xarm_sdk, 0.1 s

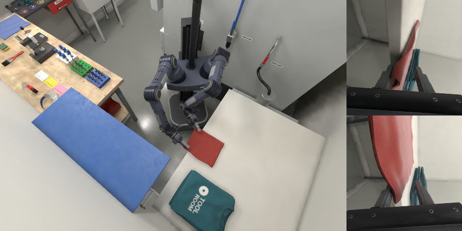R 651 -143 877, 73 65 -22, 15 16 97, 46. L 536 -37 875, 93 32 -20, 15 16 97, 46. Base. Camera 923 -243 2055, -42 2 -91, 13 99 -3
right.set_servo_cartesian([651.1, -143.2, 876.6, 102.9, 1.0, 131.9])
right.set_gripper_position(354)
left.set_servo_cartesian([535.8, -37.4, 875.3, 101.5, 5.8, 110.4])
left.set_gripper_position(354)
base.move(0.0, 0.0, 0.0)

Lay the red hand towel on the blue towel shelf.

right.set_servo_cartesian([650.7, -142.2, 877.5, 102.6, 1.4, 131.9])
right.set_gripper_position(331)
left.set_servo_cartesian([536.3, -37.3, 875.5, 101.2, 6.0, 110.3])
left.set_gripper_position(331)
